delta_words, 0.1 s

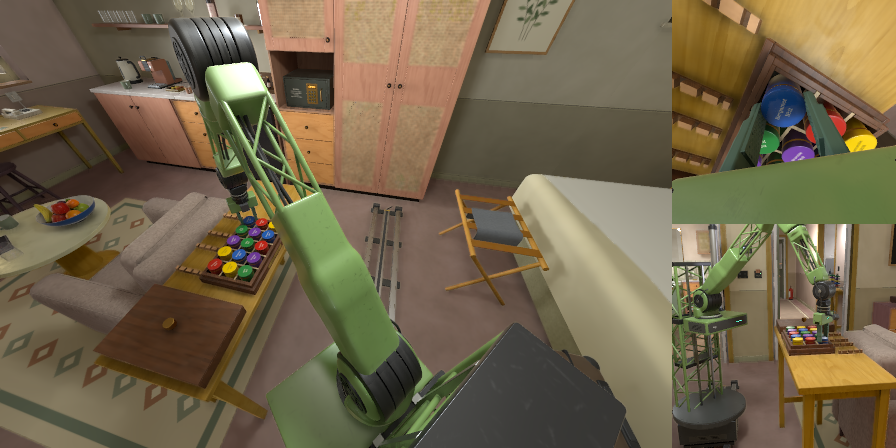R -390 698 732, 0 100 0, 86 0 52, 49. Base. Camera 754, 0 70 72, 100 0 0

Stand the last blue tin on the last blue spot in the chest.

R down 1 tipaway 0 open 15 B500500500
